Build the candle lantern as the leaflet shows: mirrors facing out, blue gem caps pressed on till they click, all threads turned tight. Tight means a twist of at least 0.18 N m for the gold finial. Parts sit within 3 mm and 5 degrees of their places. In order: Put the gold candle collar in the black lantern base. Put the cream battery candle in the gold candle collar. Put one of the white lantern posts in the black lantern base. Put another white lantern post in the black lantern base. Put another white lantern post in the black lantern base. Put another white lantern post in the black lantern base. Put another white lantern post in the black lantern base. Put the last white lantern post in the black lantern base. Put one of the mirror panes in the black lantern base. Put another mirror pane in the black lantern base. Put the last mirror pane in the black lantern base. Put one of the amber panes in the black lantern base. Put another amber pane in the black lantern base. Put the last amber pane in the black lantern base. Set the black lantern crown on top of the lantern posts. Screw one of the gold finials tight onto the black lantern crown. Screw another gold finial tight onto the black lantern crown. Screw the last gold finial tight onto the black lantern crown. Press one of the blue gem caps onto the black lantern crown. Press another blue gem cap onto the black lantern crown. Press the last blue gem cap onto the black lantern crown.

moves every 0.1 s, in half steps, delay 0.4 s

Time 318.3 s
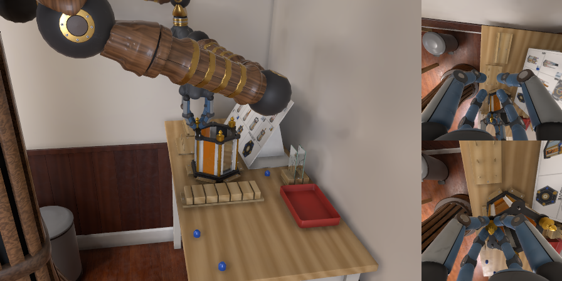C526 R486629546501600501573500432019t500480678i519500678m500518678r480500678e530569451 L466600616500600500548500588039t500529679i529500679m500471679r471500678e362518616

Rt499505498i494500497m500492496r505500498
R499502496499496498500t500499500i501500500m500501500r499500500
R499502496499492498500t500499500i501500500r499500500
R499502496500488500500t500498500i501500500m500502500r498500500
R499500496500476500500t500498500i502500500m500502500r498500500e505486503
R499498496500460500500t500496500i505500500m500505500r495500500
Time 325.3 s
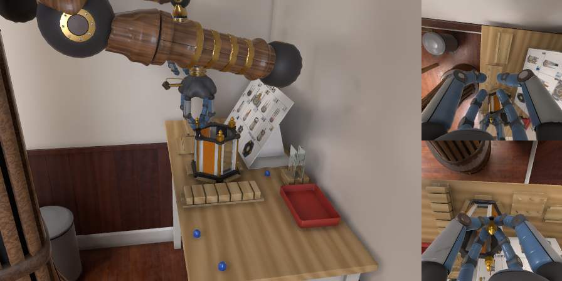C526 R486629546500600500568500573020t500480678i519500678m500520678r480501678e535554454 L466600616500600500548500588039t500529679i529500679m500471679r471500678e362518616

R500498494500594500500
R498498494500594500500e489528499
R499498496500594500500
R499498496499584498500
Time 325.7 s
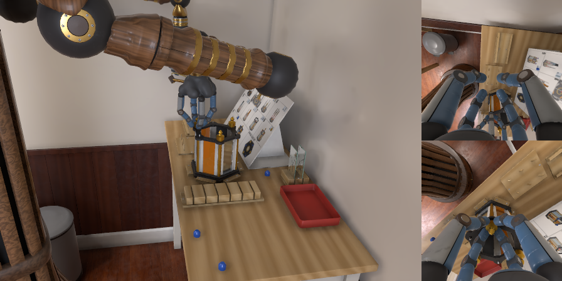C526 R486629546500600500600500509020t500480678i519500678m500520678r480501678e533561453 L466600616500600500548500588039t500529679i529500679m500471679r471500678e362518616

R499498496499550498500
hold
Rt500513494i483498491m500482490r519499489
Rt500509496i488498494m500488493r514499493
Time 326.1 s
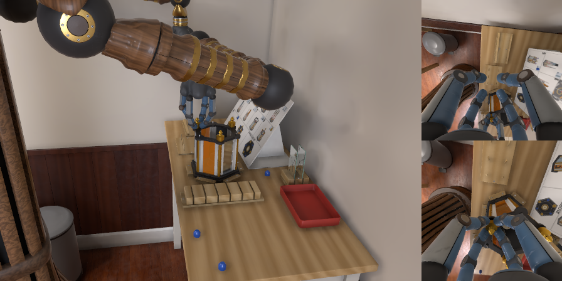C526 R486629546499600500581500441020t500480678i519500678m500519678r480500678e531568452 L466600616500600500548500588039t500529679i529500679m500471679r471500678e362518616

Rt500507497i491499496m500491495r510499495
Rt500502499i497500499m500497499r503500499
R499500496500496500500t500500499i500500499m500501500r499500500e503490503
R499500496500492500500t500499500i501500500m500501500e503490503
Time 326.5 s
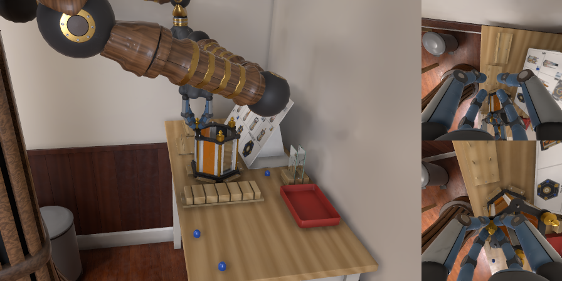C526 R486629546500600500572500430020t500480679i520499679m500520678r480500678e530569452 L466600616500600500548500588039t500529679i529500679m500471679r471500678e362518616

R499500496500486500500t500498499i501500499m500502499r498500499
R499498498500470500500t500498499i502500499m500502499r498500499
R499498498501452502500t500495500i505500500m500505500r495500500
R499498496501430502500i506500500e509474503
R499498496500412500500i504500501
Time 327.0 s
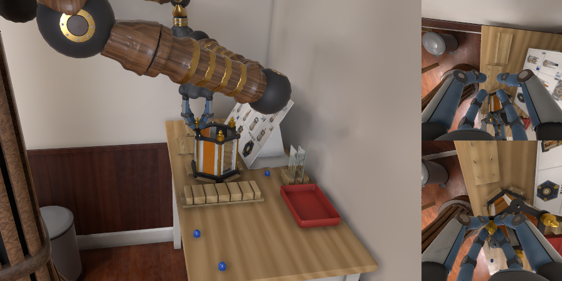C526 R486629546500600500575500434024t500478679i522500679m499521679r478500679e531568452 L466600616500600500548500588039t500529679i529500679m500471679r471500678e362518616

R499496498500406500500e509466510
R499496498500406500500m501501500r499500500
R499496498500406500500e508468506
R499498496501406502500
